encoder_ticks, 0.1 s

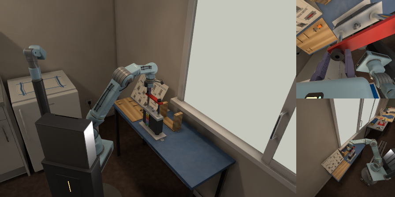R joints 65 30 46 85 -48 88 -162, 484 -298 331, -1 0 -100, -87 -49 0, 40. Torso joints 450. Base. Camera -909 -572 1108, 85 17 -50, 22 -98 3
2783,2390,2568,3019,1504,3051,206,40,450,0,0,2048

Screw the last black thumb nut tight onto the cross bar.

2776,2393,2566,3015,1502,3054,210,31,450,0,0,2048
